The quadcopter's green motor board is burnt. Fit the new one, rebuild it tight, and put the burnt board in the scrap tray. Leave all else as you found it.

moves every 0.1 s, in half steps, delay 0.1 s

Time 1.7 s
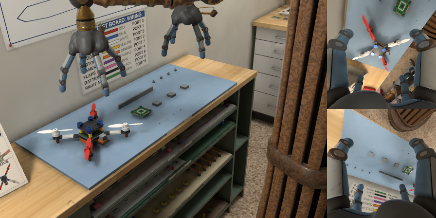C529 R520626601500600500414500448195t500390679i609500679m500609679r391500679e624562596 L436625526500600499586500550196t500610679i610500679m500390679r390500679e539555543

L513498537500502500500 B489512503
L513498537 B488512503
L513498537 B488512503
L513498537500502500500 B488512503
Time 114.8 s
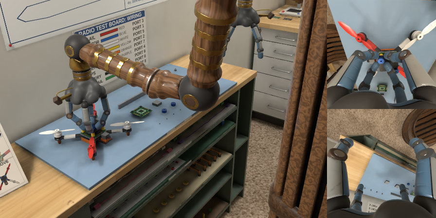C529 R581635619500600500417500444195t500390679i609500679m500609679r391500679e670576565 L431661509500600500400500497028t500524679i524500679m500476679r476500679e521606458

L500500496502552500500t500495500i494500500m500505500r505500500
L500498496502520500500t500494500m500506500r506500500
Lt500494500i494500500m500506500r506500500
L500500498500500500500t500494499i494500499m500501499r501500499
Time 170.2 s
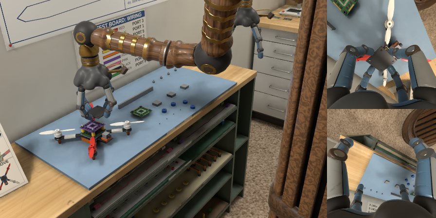C529 R581635619500600500417500444195t500390679i609500679m500609679r391500679e670576565 L439655528500600500583500444064t500541679i542500679m500457678r458500679e537592489

L567508577500504498500e535484517
L569512577e531486517
L569514577502502500500i495501499r505501499e530484519
L567514577502504500500
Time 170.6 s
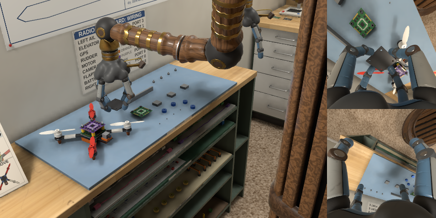C529 R581635619500600500417500444195t500390679i609500679m500609679r391500679e670576565 L454658545500600500582500443064t500541679i542500679m500457678r458500679e544589492

L567514577m499504499
L569514577
L569514575500502500500e520476526
L569514577500504500500e517472530
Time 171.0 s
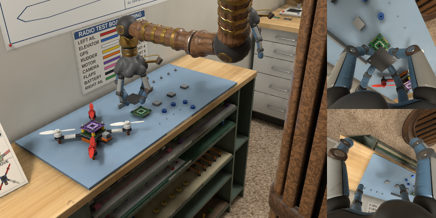C529 R581635619500600500417500444195t500390679i609500679m500609679r391500679e670576565 L467661560500600500581500442064t500541679i542500679m500457678r458500679e548586495

L567512577502504500500e511472531
L567514577e507472531
L567514575502502500500e503470532
L567512575
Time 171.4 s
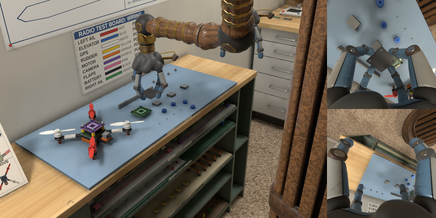C529 R581635619500600500417500444195t500390679i609500679m500609679r391500679e670576565 L484665580500600499580500440065t500541679i542500679m500457678r458500679e552579502

L566512572502502500500
L562514570
L551520557502502498500
L538526542
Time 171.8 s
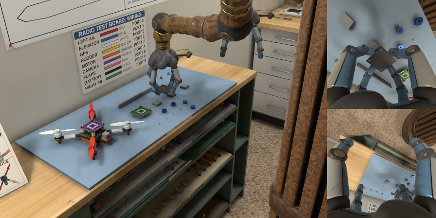C529 R581635619500600500417500444195t500390679i609500679m500609679r391500679e670576565 L499669596500600499579499439065t500541679i542500679m500457678r458500679e549572509

L520530520
L506532503t500497499i496500499m500503500r504501499
L500524496t500499500i499500500m500501500r501500500
L498512496t500501500i501500500m500499500r499500500
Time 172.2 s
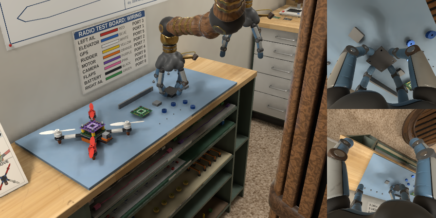C529 R581635619500600500417500444195t500390679i609500679m500609679r391500679e670576565 L503676601501600499579499438065t500541679i542500679m500457679r458500679e545571511

L500504496502500500500t500502500i501500500r499500500
Lt500502500i502500500m500498500r498500500
Lt500503500i503500500m500497500r497500500
Lt500506500i505500500m500494500r495500500
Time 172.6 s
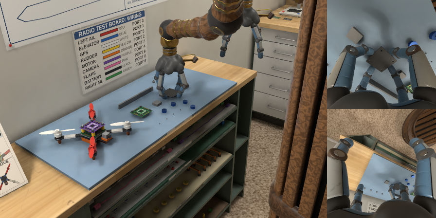C529 R581635619500600500417500444195t500390679i609500679m500609679r391500679e670576565 L503677601500600500579500438068t500543679i543500679m500456679r456500679e545571511

Lt500505500m500496500
Li503500500m500498500
L499496494
hold
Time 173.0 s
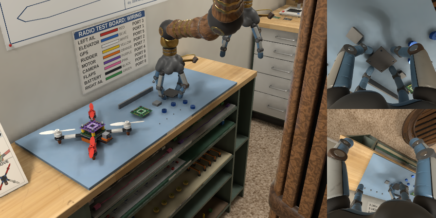C529 R581635619500600500417500444195t500390679i609500679m500609679r391500679e670576565 L503677601500600500579500438078t500549679i548500679m500451679r452500679e545571511

hold
hold
L500494496
L500488496t500501500i501500500m500499500r499500500
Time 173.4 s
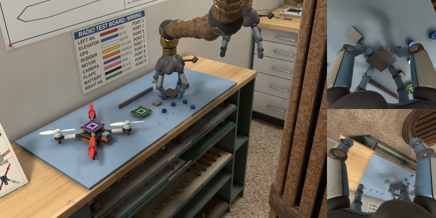C529 R581635619500600500417500444195t500390679i609500679m500609679r391500679e670576565 L502677601500600500579500438078t500549679i548500679m500451679r451500679e545572511

L500478496
L498470496e509490507
L493460487e518492504
L484454476
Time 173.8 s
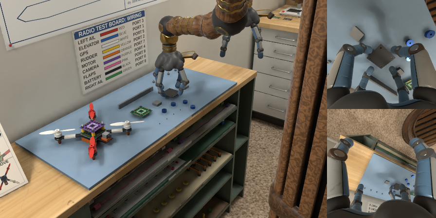C529 R581635619500600500417500444195t500390679i609500679m500609679r391500679e670576565 L502671600501600501579500438080t500550679i549500679m500450679r451500679e550571510

L464466456
L447480439500498500500
L437486426
L433486419498498500500e496524476
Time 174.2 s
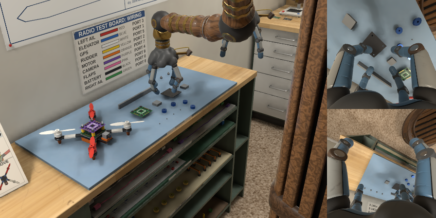C529 R581635619500600500417500444195t500390679i609500679m500609679r391500679e670576565 L492665588500600501579500439080t500550679i549500679m500450679r451500679e553577504

L433486419498496500500e494522479
L431486419e488522481
L431486417498498500500e482522480
L431486417498498500500e480518482
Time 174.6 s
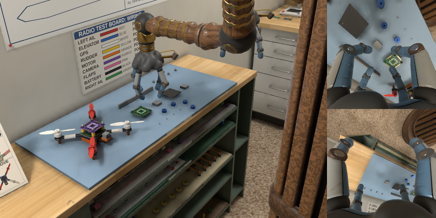C529 R581635619500600500417500444195t500390679i609500679m500609679r391500679e670576565 L479662573500600501580500440080t500550679i549500679m500450679r450500679e552582499

L431486419498496500500
L431486419
L431486419
L433486419500496500500e473514487
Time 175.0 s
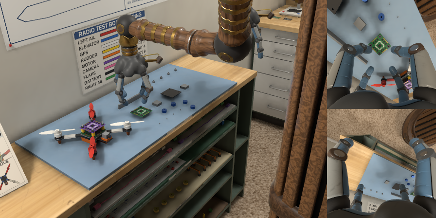C529 R581635619500600500417500444195t500390679i609500679m500609679r391500679e670576565 L464659556501600501581500442080t500550679i549500679m500450679r450500679e548586494

L433486417e471510491
L433488419500496500500e467510493
L431490417e461510492
L431494419498498500500e459510492
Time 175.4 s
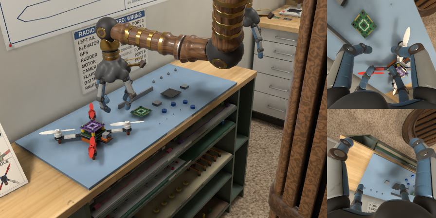C529 R581635619500600500417500444195t500390679i609500679m500609679r391500679e670576565 L447656537501600501583500444080t500550679i549500679m500450679r450500679e540591490

L437496426e460506494
L442498430500498502500
L453498441500496502500
L464498454
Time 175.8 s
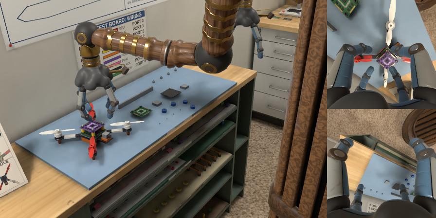C529 R581635619500600500417500444195t500390679i609500679m500609679r391500679e670576565 L435656524500600501583500445080t500550679i549500679m500450679r450500679e534592488

L475498470
L484498480
L493498489
hold
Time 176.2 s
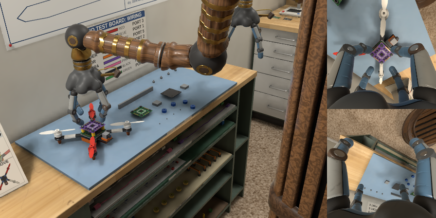C529 R581635619500600500417500444195t500390679i609500679m500609679r391500679e670576565 L430655518500600500584500446080t500550679i549500679m500450679r450500679e530593487

hold
L500500498
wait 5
L500500498
hold
L500500498
hold
hold
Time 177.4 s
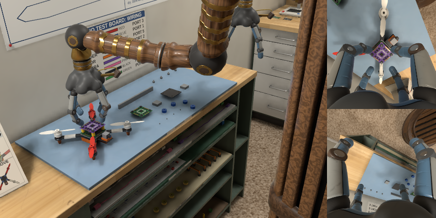C529 R581635619500600500417500444195t500390679i609500679m500609679r391500679e670576565 L431656518500600500584500446080t500550679i549500679m500450679r450500679e530593487

L500504496
L500512496
L500522498
L500530498
L500534496
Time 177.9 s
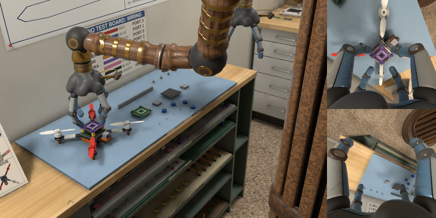C529 R581635619500600500417500444195t500390679i609500679m500609679r391500679e670576565 L431658519500600500584500446080t500550679i549500679m500450679r450500679e530593486

L500534496e496500502
L500524496
L500514498
hold
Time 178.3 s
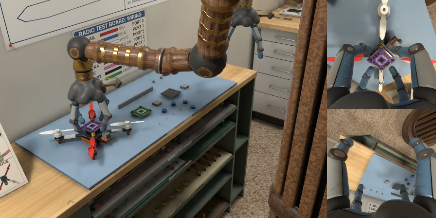C529 R581635619500600500417500444195t500390679i609500679m500609679r391500679e670576565 L431666518500600500584500446080t500550679i549500679m500450679r450500679e530594485

hold
hold
Lt500494500i494500500m500506500r507500500
Lt500488500i488500500m500511500r512500500
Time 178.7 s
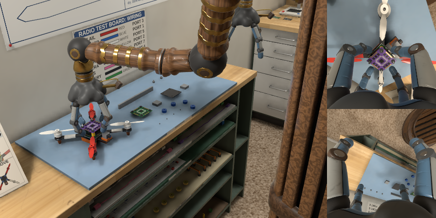C529 R581635619500600500417500444195t500390679i609500679m500609679r391500679e670576565 L431666518500600500584500446080t500550679i549500679m500450679r450500679e530594485

Lt500495500i496500500m500505500r504500500
Lt500496499i493500498m500506499r507500498
Lt500496498i493500497m500506498r507500497
Li493500498
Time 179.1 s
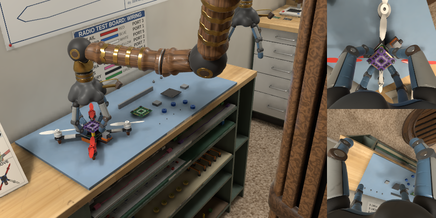C529 R581635619500600500417500444195t500390679i609500679m500609679r391500679e670576565 L431666518500600500584500446063t500541678i541500678m500459679r459500679e530594485

hold
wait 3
L500496498
L500490498
L500482498
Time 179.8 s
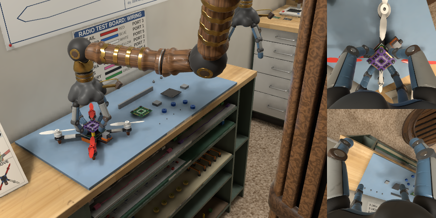C529 R581635619500600500417500444195t500390679i609500679m500609679r391500679e670576565 L431666518500600500584500446063t500541678i541500679m500459679r459500679e530594485

L500476496
L498474496
L498474498
L500480498
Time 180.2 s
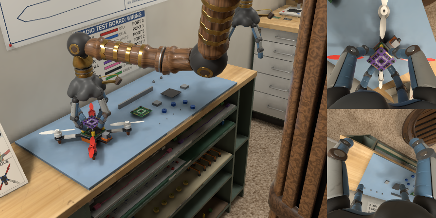C529 R581635619500600500417500444195t500390679i609500679m500609679r391500679e670576565 L431661518500600500584500446063t500541678i541500679m500459679r459500679e530594486

L500488496
hold
hold
hold
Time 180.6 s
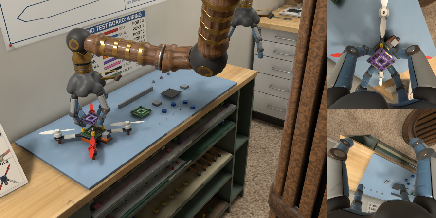C529 R581635619500600500417500444195t500390679i609500679m500609679r391500679e670576565 L431659518500600500584500446063t500541678i541500679m500459679r459500679e530594486

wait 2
L498494498
L500488500
L509482507
L520482518500502500500
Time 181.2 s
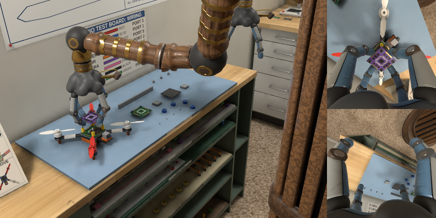C529 R581635619500600500417500444195t500390679i609500679m500609679r391500679e670576565 L431657519500600500584500446063t500541678i541500679m500459679r459500679e530593487

L535488535500504500500e519490514
L547498553e527488517
L558504564500502500500e533488515
L564508570500504500500
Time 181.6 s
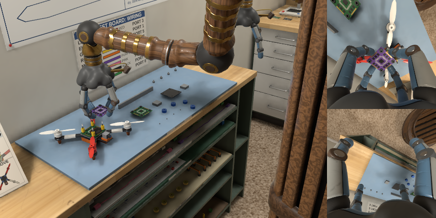C529 R581635619500600500417500444195t500390679i609500679m500609679r391500679e670576565 L439655528500600500583500444063t500541678i541500679m500459679r459500679e535592488

L567512575
L568516573500504498500
L568518573e528484519
L568518573502504500500e528482521
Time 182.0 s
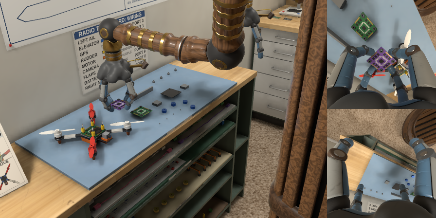C529 R581635619500600500417500444195t500390679i609500679m500609679r391500679e670576565 L454659545500600500581500442063t500541678i541500679m500459679r459500679e542590490

L567520575502504500500
L568520573
L568520573500502500500
L566520572500504500500
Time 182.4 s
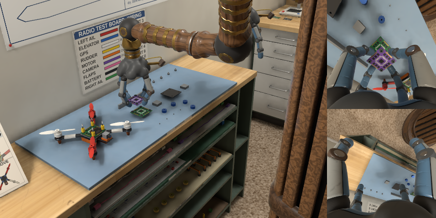C529 R581635619500600500417500444195t500390679i609500679m500609679r391500679e670576565 L469663561500600500580500440063t500541678i541500679m500459679r459500679e548587494

L564520570e511474529
L560520566502502500500e509474529
L549524553e500480522
L535532537e492486517
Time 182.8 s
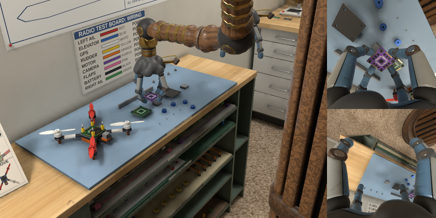C529 R581635619500600500417500444195t500390679i609500679m500609679r391500679e670576565 L484669578500600499579500439063t500541678i541500679m500459679r459500679e551581500

L518534518
L506532503t500498500i495500499m500504499r504499499
L498522496t500499500i498500500m500501500r501500500
L498510496t500501500i501500500m500499500r499500500
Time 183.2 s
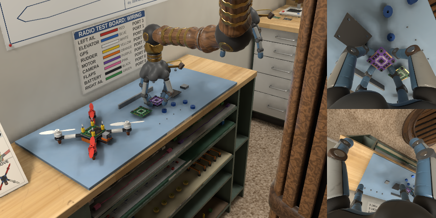C529 R581635619500600500417500444195t500390679i609500679m500609679r391500679e670576565 L487677581500600499579500439063t500541679i541500679m500458679r459500679e549581501

L500502498t500501500i501500500m500499500r499500500
Lt500502500i502500500m500498500r498500500
Lt500503500i503500500m500497500r498500500
Lt500506500i506500500m500494500r494500500
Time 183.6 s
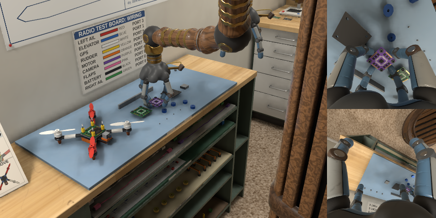C529 R581635619500600500417500444195t500390679i609500679m500609679r391500679e670576565 L487677581500600500579500439067t500543679i543500679m500457679r457500679e549581501

L500500496m500495500
hold
L500498496
L500496496
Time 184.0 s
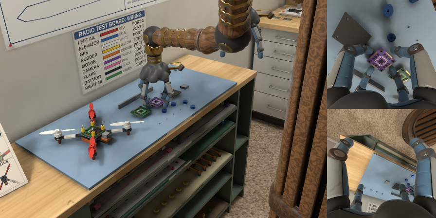C529 R581635619500600500417500444195t500390679i609500679m500609679r391500679e670576565 L487677581500600500579500439077t500548679i548500679m500452679r452500679e549581500

L500494498
L500488498
L498478496
L498470496t500494500i494500500m500506500r506500500
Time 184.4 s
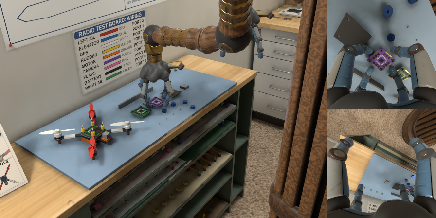C529 R581635619500600500417500444195t500390679i609500679m500609679r391500679e670576565 L487675581500600500579500439077t500548679i548500679m500451679r452500679e549581500

L499462494500494500500t500489500i488500500m500511500r512500500
L490460483500482500500t500488500i487500500m500512500r513500500
L475468464500468500500t500488500i487500500m500513500r513500500
L461478448500450498500t500488500i487500500m500513500r513500500e508494503
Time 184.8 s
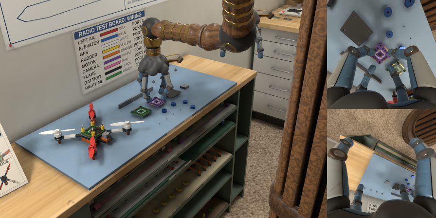C529 R581635619500600500417500444195t500390679i609500679m500609679r391500679e670576565 L485668579500600500584500446056t500537679i537500679m500462679r463500679e552581500

L453482439500434498500t500488500i487500500m500513500r513500500e509490509
L450482435498418500500t500488499i487500499m500513499r513500499e509486513
L448484429498404500500t500497499i494500498m500505498r505500498e506482519
L448484431498396500500t500494497i490500495m500509495r509500495e504474524
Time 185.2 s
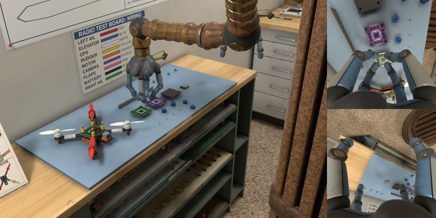C529 R581635619500600500417500444195t500390679i609500679m500609679r391500679e670576565 L473663564501600501600499508025t500522678i521500679m500477679r478500679e556579501

L448484431498394500500t500498500i498500500m500503500r503500500e499470530
L448482431498394500500t500498500i497500500m500503500r503500500e495466536
L448482429498394500500t500497499i495500498m500505498r505500498e490464539
L446482431498394500500t500500501i501500501m500500501r499500501e482462543
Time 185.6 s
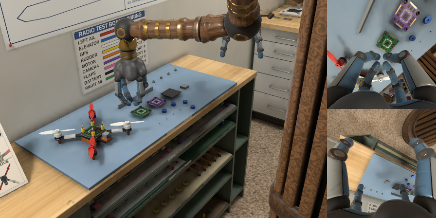C529 R581635619500600500417500444195t500390679i609500679m500609679r391500679e670576565 L464661551501600501570499571019t500520678i518500678m500481678r482500678e557574506

L446484431498392500500t500500501i499500500m500500501r501500500e476458544
L446484431498394500500t500498499i497500499m500503499r503500499
L446486431498396500500t500501500i501500500m500499500r499500500
L448488431498402500500t500501501i503500502m500499502r497500502
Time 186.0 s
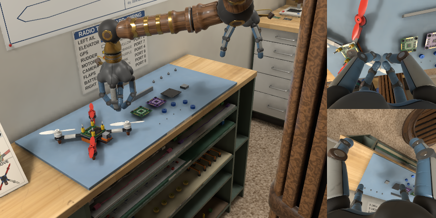C529 R581635619500600500417500444195t500390679i609500679m500609679r391500679e670576565 L452657536501600501497499600015t500518677i515500677m500483677r484500677e552565515

L452492437498414500500m500497502
L459494446498432500500
L468496455498448502500i501500500
L477498468498466502500
